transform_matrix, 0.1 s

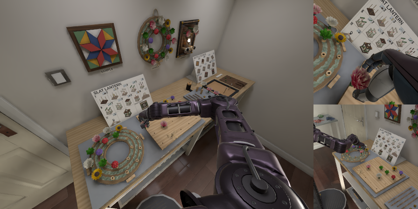R 502 -139 180, 0 0 -100, 97 26 0, 46, tips 12 10 104, 20 69 105, 5 69 105, -8 35 49, -18 35 44. Base. Head -26 44. Camera 125 -39 709, 65 -31 -70, -44 -90 0
matrix: -0.260 0.966 0.000 0.502 0.966 0.260 0.000 -0.139 0.001 0.000 -1.000 0.180; gripper: 0.046; thumb: 0.012 0.010 0.104; index: 0.020 0.069 0.105; middle: 0.005 0.069 0.105; ring: -0.008 0.035 0.049; little: -0.018 0.035 0.044
base: 0.000 0.000 0.000
head: -0.452 0.768

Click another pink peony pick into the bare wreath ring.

matrix: -0.261 0.965 0.002 0.508 0.965 0.261 0.001 -0.097 0.000 0.002 -1.000 0.173; gripper: 0.031; thumb: 0.013 0.017 0.104; index: 0.019 0.065 0.105; middle: 0.005 0.067 0.105; ring: -0.008 0.034 0.050
